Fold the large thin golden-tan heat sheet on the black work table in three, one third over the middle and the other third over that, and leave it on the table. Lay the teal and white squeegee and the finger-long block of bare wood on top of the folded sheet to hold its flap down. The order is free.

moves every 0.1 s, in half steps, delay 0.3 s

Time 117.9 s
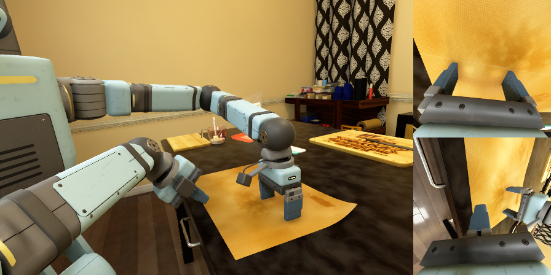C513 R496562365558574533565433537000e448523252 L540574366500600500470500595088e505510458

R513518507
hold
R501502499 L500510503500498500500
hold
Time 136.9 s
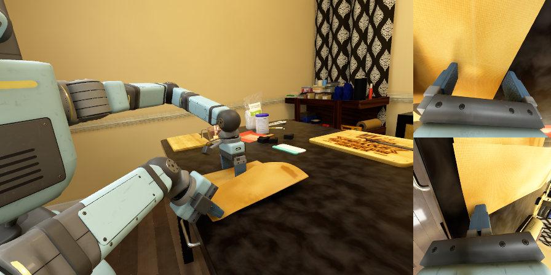C513 R503572364559573534564432536000e448529253 L520574422501600498463502593089e460502500

L509506486499502499500
L506506492500502500505
L504504496
hold
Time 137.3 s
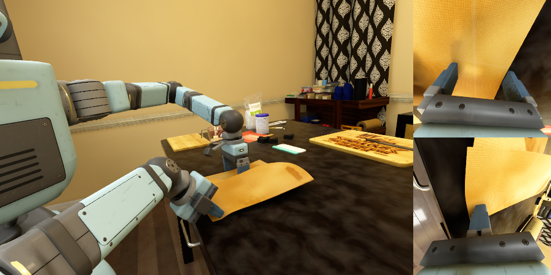C513 R503572364559573534564432536000e447529253 L521574418501600498464502593089e465501497

hold
hold
hold
L503504500504498502500
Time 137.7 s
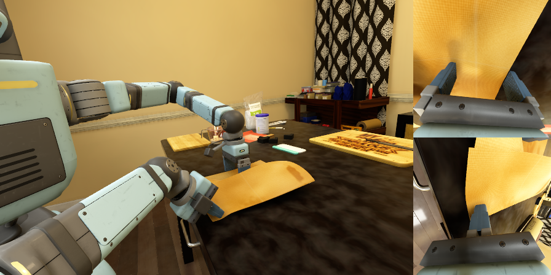C513 R503572364559573534564432536000e447529253 L521574417501600498464502593094e466501497

L503504497508498503500
L506504494506500503500
L506506492
L506506492
L506506489
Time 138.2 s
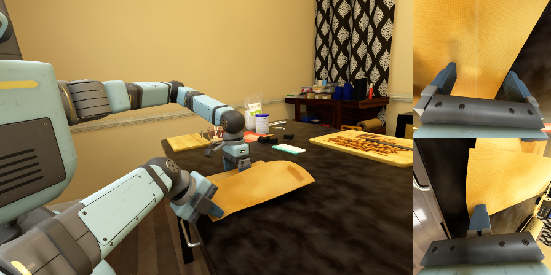C513 R503572364559573534564432536000e447529253 L521574417500600501464499593094e467501496

L506506489
L506506492e511494495
Le507494496
hold
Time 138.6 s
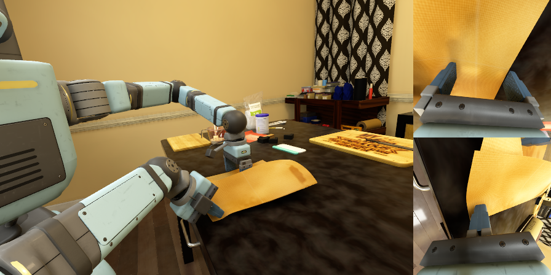C513 R503572364559573534564432536000e447529253 L522574415499600501464498593094e470501494

hold
hold
hold
hold
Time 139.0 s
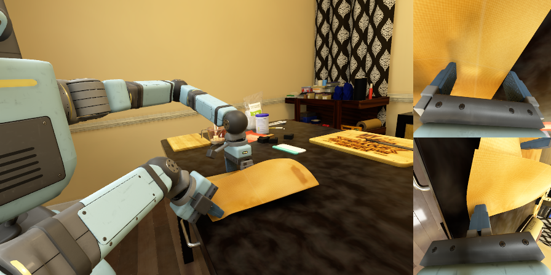C513 R503572364559573534564432536000e447529253 L523574414500600501464499593094e471500494

hold
hold
hold
hold
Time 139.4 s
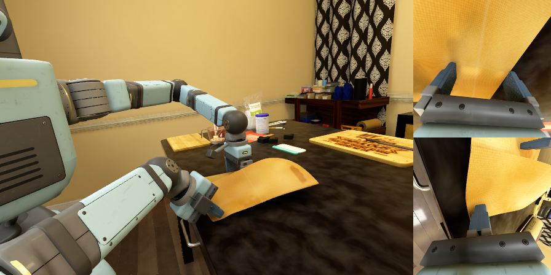C513 R503572364559573534564432536000e447529253 L523574414500600501464499593094e471500494

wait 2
L500506503
L498506507
L497506514
L495506521
L495506527
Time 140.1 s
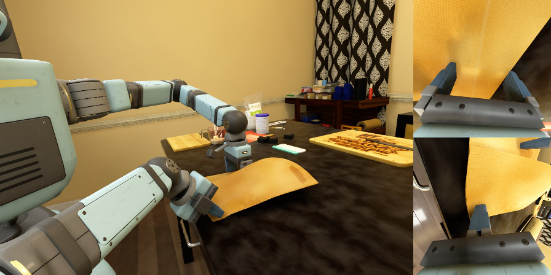C513 R503572364559573534564432536000e447529253 L523574414500600501464499593094e471500494

L495506527
L495506524
L497504523501500501500
L498502518497500500500
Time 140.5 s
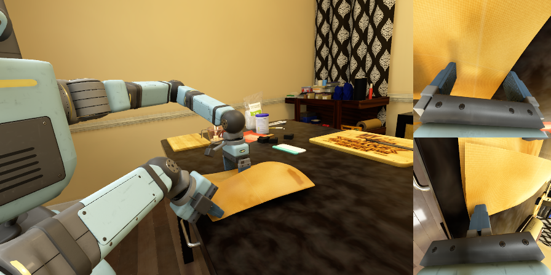C513 R503572364559573534564432536000e447529253 L521574418500600501464499593094e467500496

Re500502503 L498498513494500497500e471512513
L497494511494500497500
L500496511493500498500
L500500508
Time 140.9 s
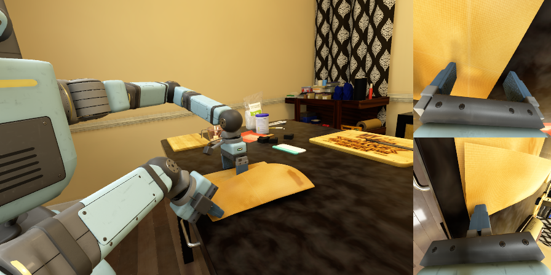C513 R503572364559573534564432536000e447529253 L520574422500600499464501593094e462501499

hold
hold
hold
L513506499500510500500
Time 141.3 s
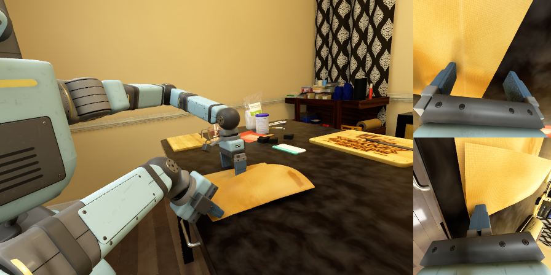C513 R503572364559573534564432536000e447529253 L520572424501600495464505593094e457503501

L523510495501518499500
L522510488503512500500
L513510482
L509508478
L509508475
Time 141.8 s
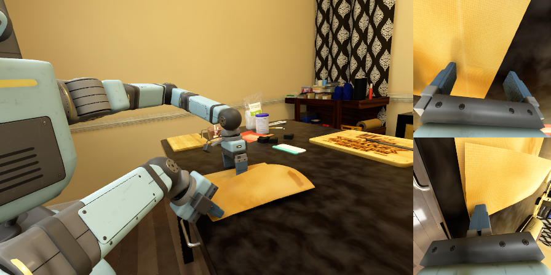C513 R503572364559573534564432536000e448529253 L522573424502600496470504595094e459502500

L510506476
L509504480493500498500
L507498485480500494500
L506492489469498491500
